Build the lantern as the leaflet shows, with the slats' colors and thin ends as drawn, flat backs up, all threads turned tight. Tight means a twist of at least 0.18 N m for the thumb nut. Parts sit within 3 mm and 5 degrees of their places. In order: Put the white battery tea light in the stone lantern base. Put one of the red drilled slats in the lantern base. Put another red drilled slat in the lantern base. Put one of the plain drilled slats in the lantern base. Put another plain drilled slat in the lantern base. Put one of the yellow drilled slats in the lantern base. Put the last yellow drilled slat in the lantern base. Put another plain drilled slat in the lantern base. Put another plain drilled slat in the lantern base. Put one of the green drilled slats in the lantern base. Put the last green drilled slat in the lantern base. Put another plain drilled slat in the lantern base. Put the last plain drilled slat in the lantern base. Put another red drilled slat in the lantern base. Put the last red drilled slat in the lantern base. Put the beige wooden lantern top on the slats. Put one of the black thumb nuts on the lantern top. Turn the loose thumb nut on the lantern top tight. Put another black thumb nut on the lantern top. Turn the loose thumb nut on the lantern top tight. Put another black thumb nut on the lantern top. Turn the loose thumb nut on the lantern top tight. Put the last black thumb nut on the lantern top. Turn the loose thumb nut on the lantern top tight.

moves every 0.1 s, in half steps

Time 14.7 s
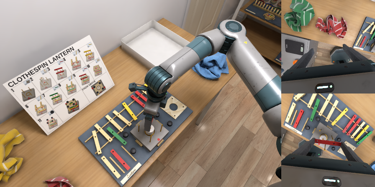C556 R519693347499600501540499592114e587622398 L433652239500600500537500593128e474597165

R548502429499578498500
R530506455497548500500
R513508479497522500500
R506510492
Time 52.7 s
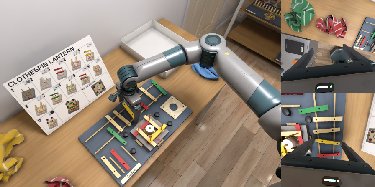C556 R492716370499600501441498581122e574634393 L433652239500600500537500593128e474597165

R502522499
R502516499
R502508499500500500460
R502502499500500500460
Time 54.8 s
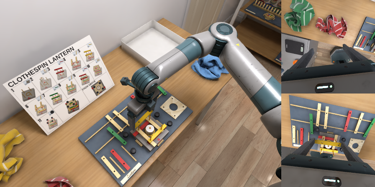C556 R508694348500600500568500573114e579623395 L433652239500600500537500593128e474597165

R503508497
R502504499
R502502499
hold
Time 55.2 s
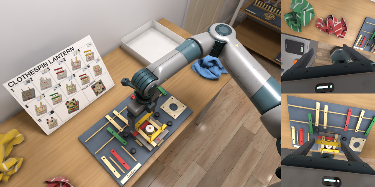C556 R508695347501600500570500572114e578624395 L433652239500600500537500593128e474597165

hold
hold
R502500499
R503502497
R503508497
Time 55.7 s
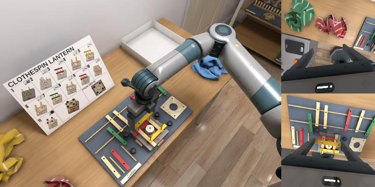C556 R508696347500600500570500572114e578624395 L433652239500600500537500593128e474597165

R503514497
R502528499
R502542499
R502554499
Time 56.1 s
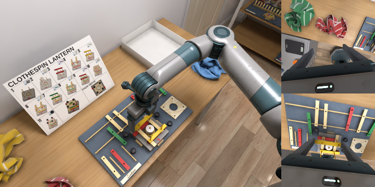C556 R508700347501600500570500572114e578626395 L433652239500600500537500593128e474597165

R502556499
R502552499
R502544499500500503500
R502528499
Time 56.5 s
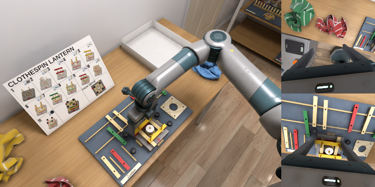C556 R508709347501600500570500572114e578631395 L433652239500600500537500593128e474597165

R502514499
hold
hold
hold
R503500497500500500510
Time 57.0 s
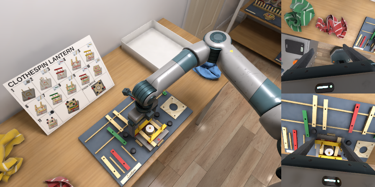C556 R508711347500600500570500572114e578632395 L433652239500600500537500593128e474597165

R503500497500500500508
hold
R502498499
R502484499
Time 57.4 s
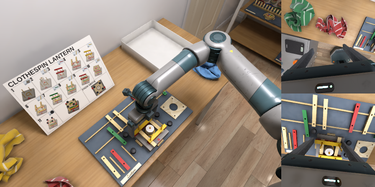C556 R508711347500600500570500572122e578632395 L433652239500600500537500593128e474597165

R502460499
R500430500e496464498 Le498502507
R496406498e496454498
R475412497e474456488
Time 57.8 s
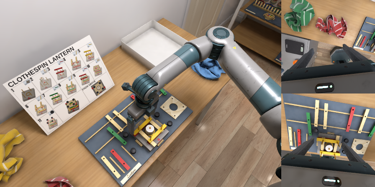C556 R508700347499600500570501572122e578627395 L433652239500600500537500593128e474597165

R439442495e444470473
R401490493e415498459
R374532492e396518446
R383568493500500500460
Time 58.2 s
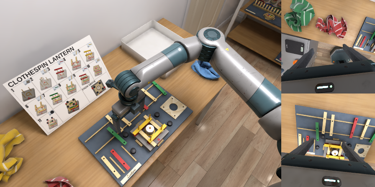C556 R491698346500600499570500572122e567625390 L433652239500600500537500593128e474597165

R415596494501500502460
R456594497501500502460
R484574500501500502460
R500544500500500503460
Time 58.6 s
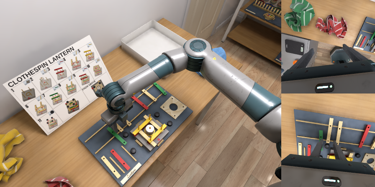C556 R483713346501600500570500572032e558632384 L433652239500600500537500593128e474597165

R503520500500500503481
R502508499
hold
hold
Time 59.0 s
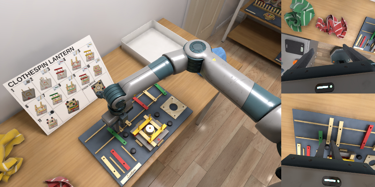C556 R483715346500600499570500572024e558634384 L433652239500600500537500593128e474597165

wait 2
R504506499
R504516499
R504522499
R502522499
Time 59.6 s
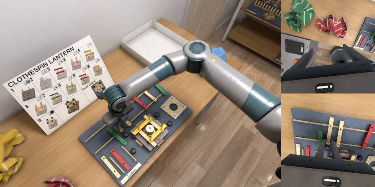C556 R483717346500600499570500572024e558635384 L433652239500600500537500593128e474597165

R502516499
R502510499501500502476
hold
hold
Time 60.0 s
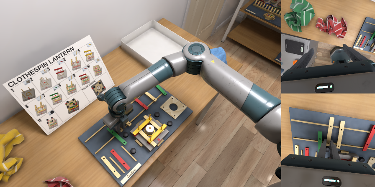C556 R483719346500600500570500572015e558637384 L433652239500600500537500593128e474597165

R503498500500500500500
R503496500
R503478500
R506452498
